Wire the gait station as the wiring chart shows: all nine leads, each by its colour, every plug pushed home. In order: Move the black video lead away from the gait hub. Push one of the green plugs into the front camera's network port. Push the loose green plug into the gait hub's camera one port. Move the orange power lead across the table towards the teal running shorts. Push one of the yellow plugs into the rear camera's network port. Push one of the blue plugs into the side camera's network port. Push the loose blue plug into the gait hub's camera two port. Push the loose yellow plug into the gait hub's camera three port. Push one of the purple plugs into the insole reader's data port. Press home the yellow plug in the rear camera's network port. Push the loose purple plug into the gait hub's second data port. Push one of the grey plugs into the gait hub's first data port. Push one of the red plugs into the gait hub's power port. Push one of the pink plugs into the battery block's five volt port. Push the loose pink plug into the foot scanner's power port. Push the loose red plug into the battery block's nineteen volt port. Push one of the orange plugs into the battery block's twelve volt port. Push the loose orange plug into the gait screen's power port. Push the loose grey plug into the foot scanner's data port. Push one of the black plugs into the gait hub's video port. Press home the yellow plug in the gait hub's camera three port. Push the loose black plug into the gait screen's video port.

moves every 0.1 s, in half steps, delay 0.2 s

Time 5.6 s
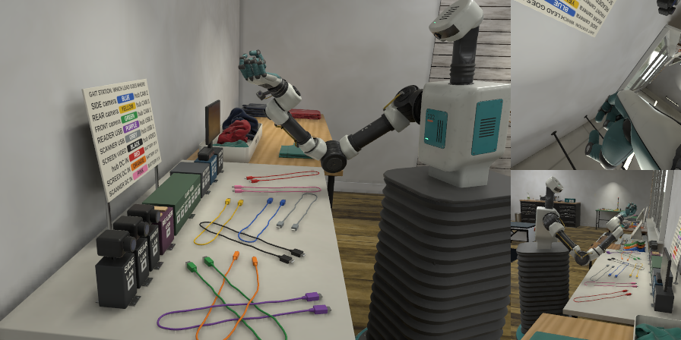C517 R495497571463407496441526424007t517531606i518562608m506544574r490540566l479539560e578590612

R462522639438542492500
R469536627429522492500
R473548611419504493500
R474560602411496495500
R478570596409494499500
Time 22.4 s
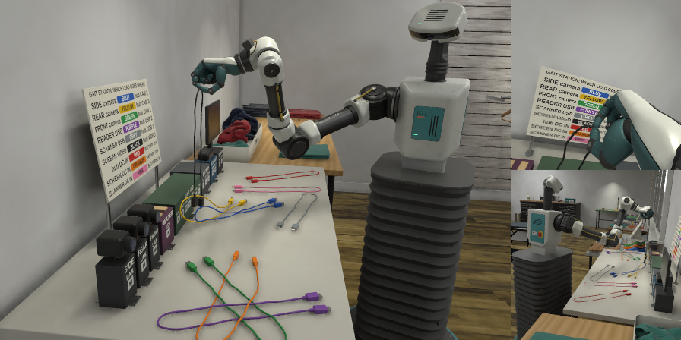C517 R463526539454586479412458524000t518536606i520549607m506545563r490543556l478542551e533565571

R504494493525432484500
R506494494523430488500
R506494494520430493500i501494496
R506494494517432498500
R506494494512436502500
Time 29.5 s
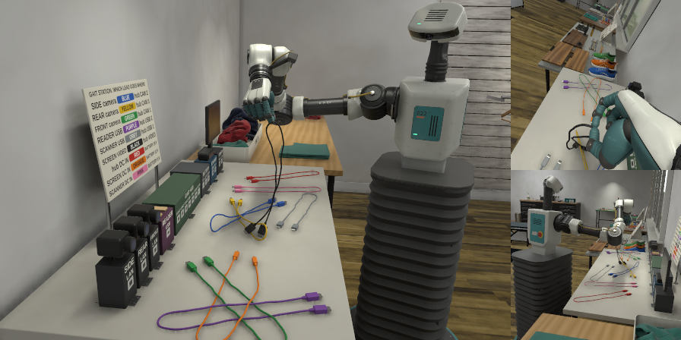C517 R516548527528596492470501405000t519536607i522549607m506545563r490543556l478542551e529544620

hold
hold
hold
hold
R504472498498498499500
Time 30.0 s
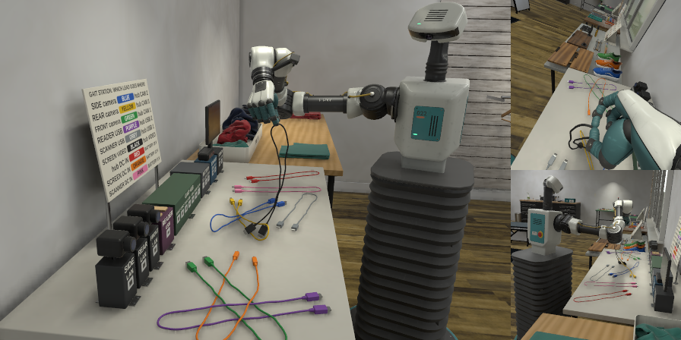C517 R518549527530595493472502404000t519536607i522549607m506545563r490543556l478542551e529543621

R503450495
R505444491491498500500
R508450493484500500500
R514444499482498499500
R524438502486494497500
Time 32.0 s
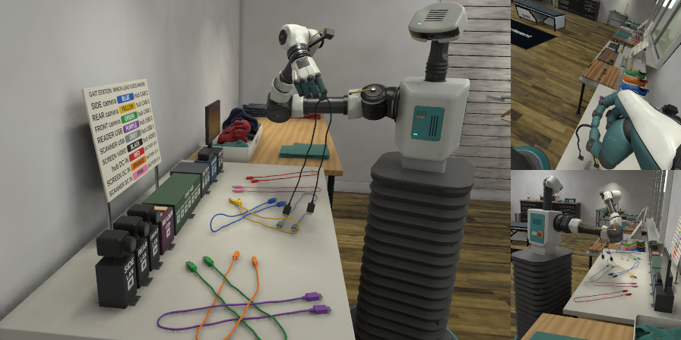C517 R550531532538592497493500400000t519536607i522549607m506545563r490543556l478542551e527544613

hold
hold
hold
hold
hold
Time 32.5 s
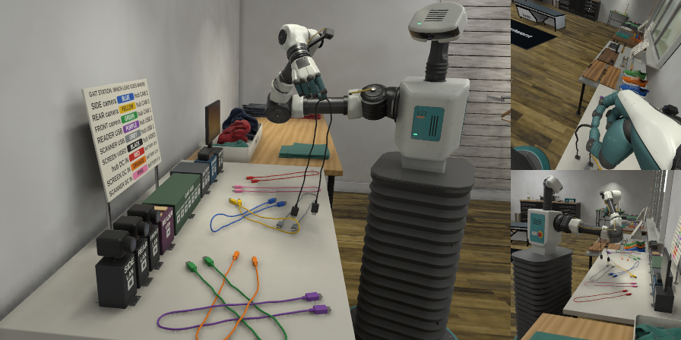C517 R550531532538592497493500400000t519536607i522549607m506545563r490543556l478542551e527545613

hold
hold
hold
hold
hold
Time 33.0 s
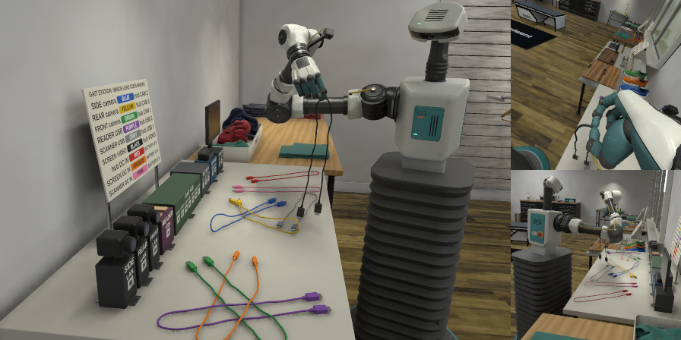C517 R550531532538592497493500400000t519536607i522549607m506545563r490543556l478542551e527545613

hold
hold
hold
hold
hold
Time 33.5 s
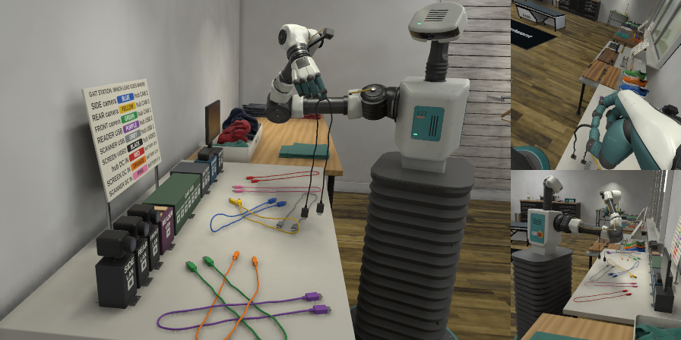C517 R550531532538592497493500400000t519536607i522549607m506545563r490543556l478542551e527545613

hold
hold
hold
hold
hold
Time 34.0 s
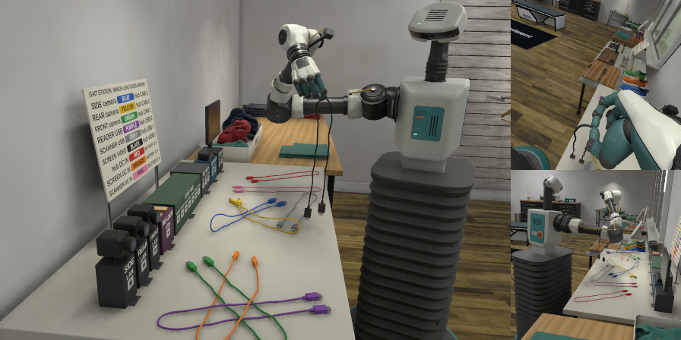C517 R550531532538592497493500400000t519536607i522549607m506545563r490543556l478542551e527545613

hold
hold
hold
hold
hold
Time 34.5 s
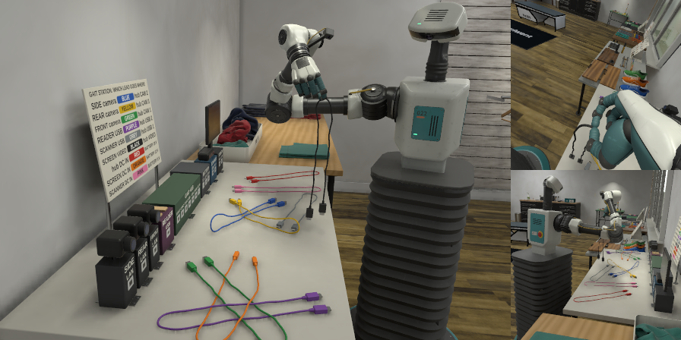C517 R550531532538592497493500400000t519536607i522549607m506545563r490543556l478542551e527545613

hold
hold
hold
hold
hold
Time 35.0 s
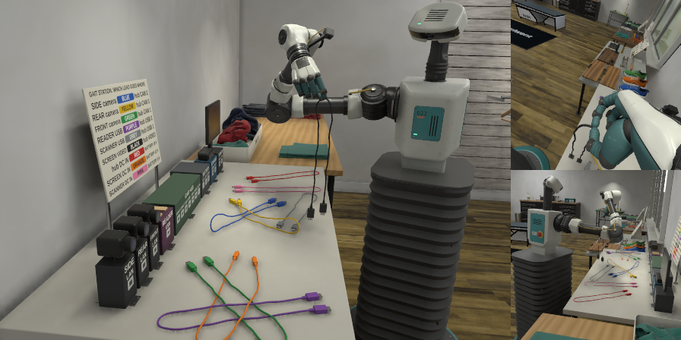C517 R550531532538592497493500400000t519536607i522549607m506545563r490543556l478542551e527545613

hold
hold
hold
hold
hold
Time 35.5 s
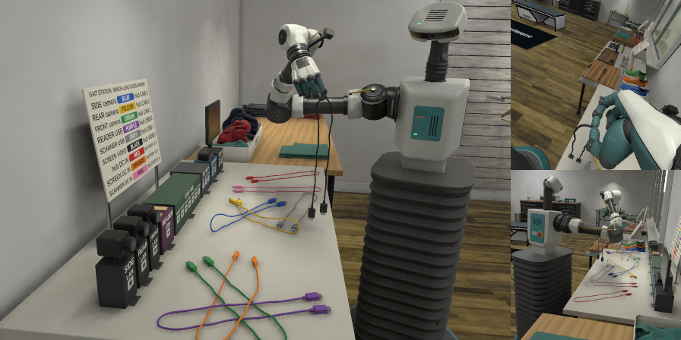C517 R550531532538592497493500400000t519536607i522549607m506545563r490543556l478542551e527545613

R501520487502500501500
R500544472502500504500
R500562459503496502500
R501568450503490499500
R498572443500484496500
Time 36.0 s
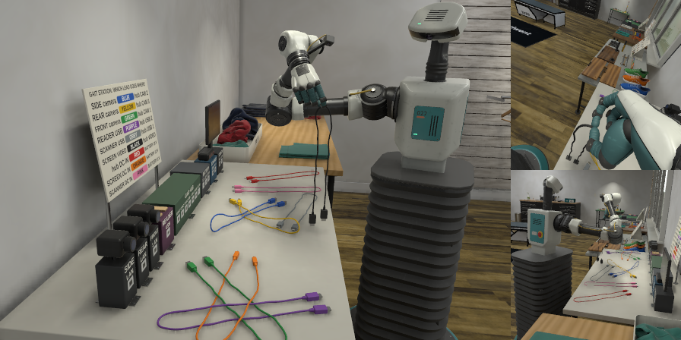C517 R550538528537593498493501400000t519536607i522549607m506545563r490543556l478542551e527547612

R495572440496480491500
R495570440493484492500
R495570440494490494500
R495568440495496497500
R495568440497498498500
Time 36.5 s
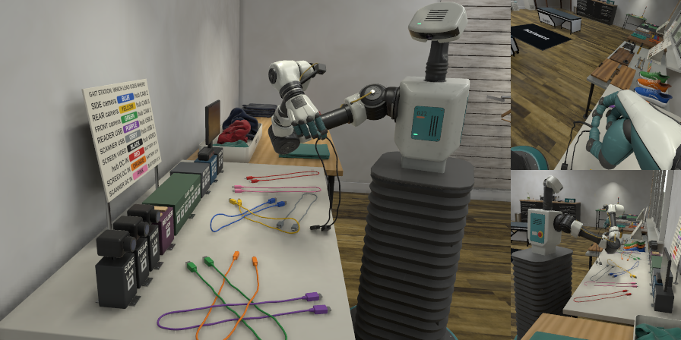C517 R548559511544590502508498400000t519536607i522549607m506545563r490543556l478542551e533573590

R495568440498498499500
R496568438501500498500
R496566438503502502500
R494566437507502504500
R494568437510504506500
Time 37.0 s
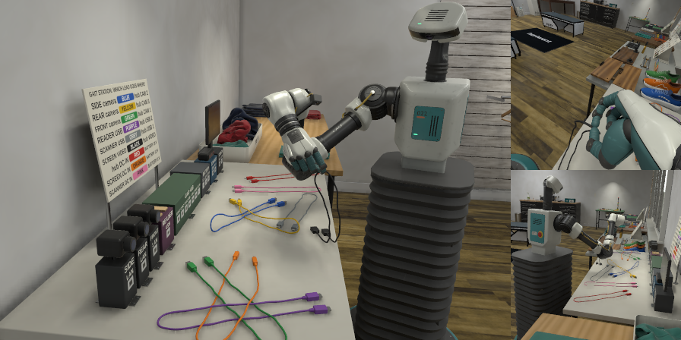C517 R546576496546589502509498400000t519536607i522549607m506545563r490543556l478542551e544587576

R495568435515506506500
R495566435519508511500
R495566435523508516500
R498566435524508518500
R498566435523506525500
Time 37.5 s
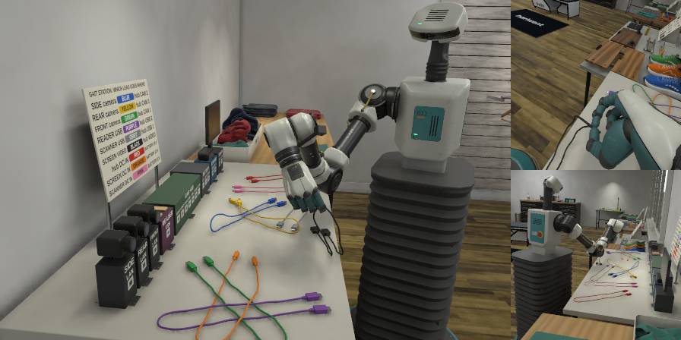C517 R544597478540590514503514401000t519536607i522549607m506545563r490543556l478542551e564591550

R498564439518504533500
R499560444510502538500
R501556450502500540500
R501554454498498540500
R498550462498498529500
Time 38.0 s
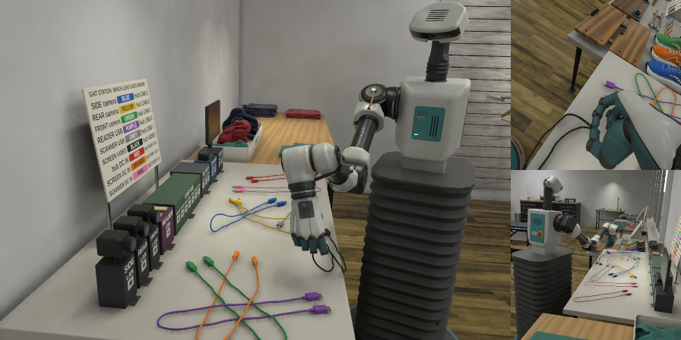C517 R543614464519595526496527404000t519536607i522549607m506545563r490543556l478542551e577586536

R497546468500498516500
R495538476
R498530483
R500516491
hold
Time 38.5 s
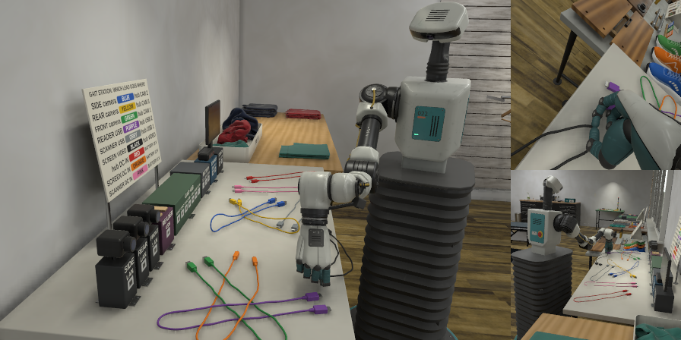C517 R542627455503596527493527404000t519536607i522549607m506545563r490543556l478542551e584584531

hold
R501496503499500502500
R502496501
hold
hold
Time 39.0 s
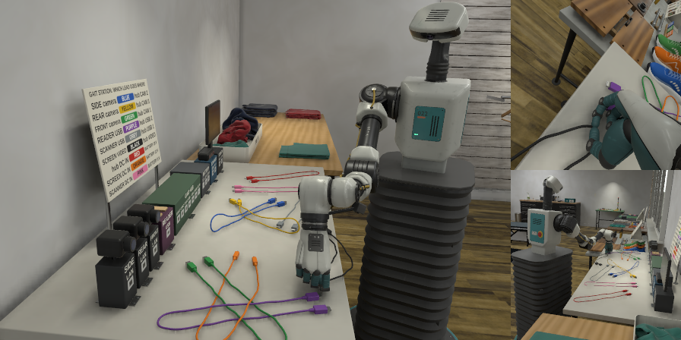C517 R542629454502597526493526404000t519536607i522549607m506545563r490543556l478542551e584584531

R502494501t499504498i498498498m500499503r500499502l500499501
Rt499499499i497506500m500499506r500499504l501499502
R502494501t499495501i497513501m500499510r501497507l501498507
R501492503t500494501i498514501m500500509r500498508
R502488501t500495500
R503484502i499504500l500499502
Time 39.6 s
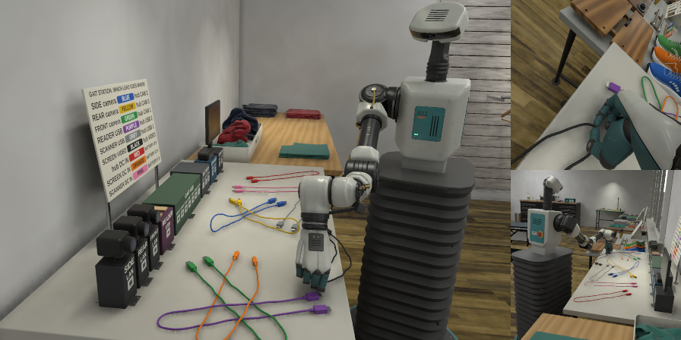C517 R542629454502597526493526404000t518535606i519554607m506544568r490541560l478540554e584584531

R503472502t500500499l500500501
R503460502l500500501
R503444499
R503436499
R502454501
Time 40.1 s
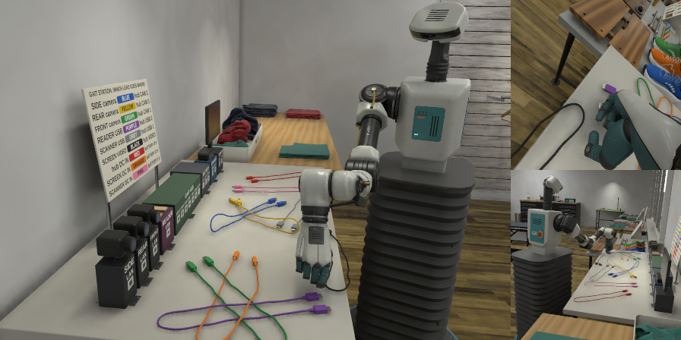C517 R542622454502597526493526404009t518530606i518564608m506544574r490540566l478539559e584583530

hold
hold
R502496501
hold
Rt500497505i499504506
Rt500486514i497516515
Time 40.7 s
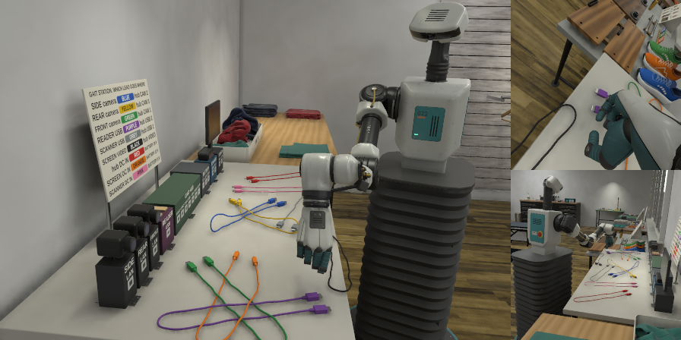C517 R542615454502597526493526404009t518530606i518564608m506544574r490540566l478539559e583581529

Rt501474518i497532517
Rt499465512i499536509
Rt499470504i501524501
Rt497482499i501510498
hold
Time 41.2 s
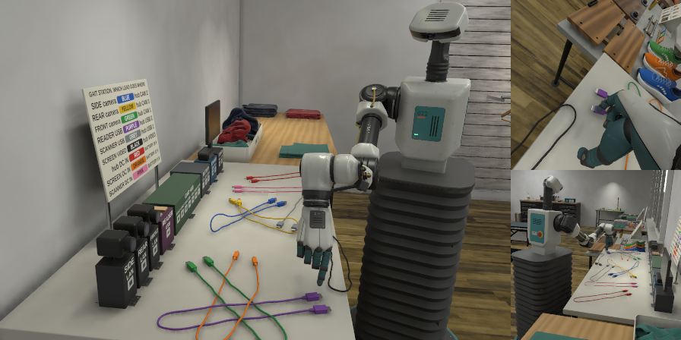C517 R542615454502597526493526404057t518500624i514600625m506544574r490540566l478539559e583581529

hold
R501494503t499501500i500499500
R489482512500504504500t500517501i500483501
R471472523501510510500
R448472539504522521500t500515501i500485501
R431478553506532529500t500513500i500487500
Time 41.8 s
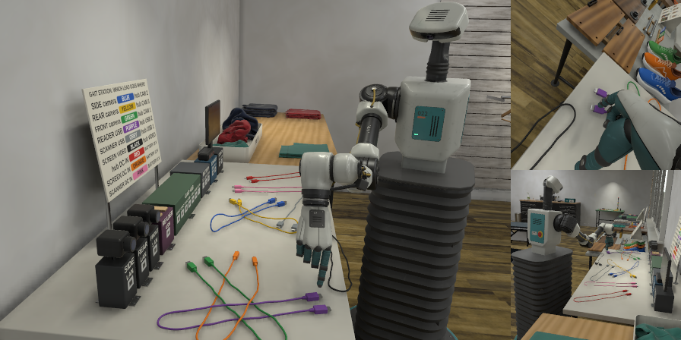C517 R540613456500597526490526404058t515497624i515595625m506544574r490540566l478539559e583582530

R420482560508538534500t500514500i500486500
R414484562510538535500t500513500i500488500
R423486555511532529500t500511500i500488500
R435490546509522521500t500509500i500496500
R462492527505510512500i500495500
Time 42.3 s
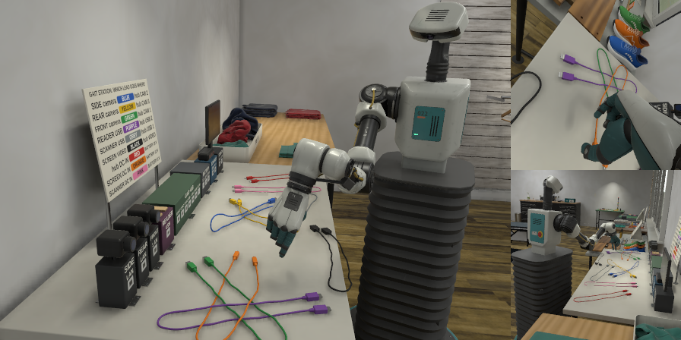C517 R522609468485593533459524412029t515516624i515576625m506544574r490540566l478539559e581585533

R489494512502504504500t500503500i500497500
hold
Rt500506499i500493499m500500498r500501499l501500499
Rt500503499i500498499m500499500r501500500l501500500
Rt500501500i500501500m500500501r500500501
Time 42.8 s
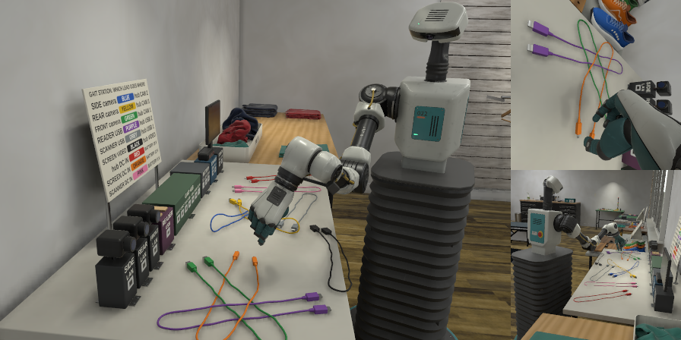C517 R512607475481590538448524418016t515525625i515568625m506544574r490540566l478539559e577586535

Rt500498501r500500501 B502501499
R502496501 B507504496
Rt500499500 B515507492
B524511488
B531515485
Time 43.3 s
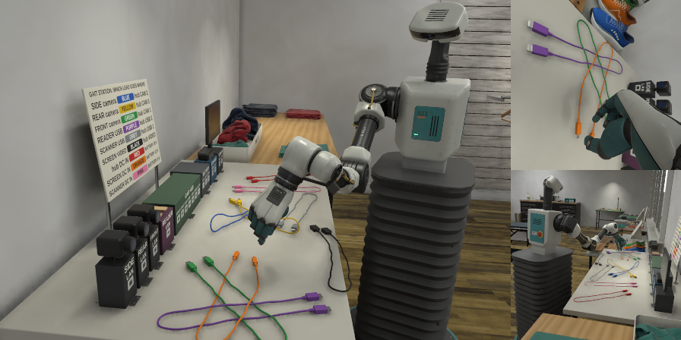C517 R512607475481590538448523418015t515526625i515568625m506544575r490540566l479539559e577585534

B537517482
B541519480
B544520478
B544521478
B544520479
